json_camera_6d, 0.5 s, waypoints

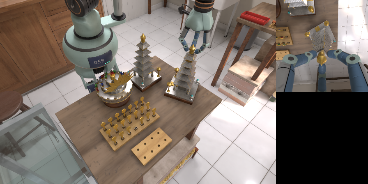R 216 -176 666, 3 65 76, 100 -9 4, 29, tips 0 -22 147, 20 11 146, -19 12 147. Base. Camera 655, -3 -65 -76
{"arm": {"position": [0.216, -0.176, 0.666], "rotation": [-0.090, -0.756, 0.648, 0.995, -0.088, 0.035], "gripper": 0.029, "thumb": [0.000, -0.022, 0.147], "index": [0.020, 0.011, 0.146], "middle": [-0.019, 0.012, 0.147]}, "base": [0.000, 0.000, 0.000]}

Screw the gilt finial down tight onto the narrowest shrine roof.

{"arm": {"position": [0.216, -0.176, 0.666], "rotation": [-0.924, -0.273, 0.268, 0.381, -0.709, 0.593], "gripper": 0.029, "thumb": [0.000, -0.022, 0.147], "index": [0.020, 0.011, 0.146], "middle": [-0.019, 0.011, 0.147]}, "base": [0.000, 0.000, 0.000]}
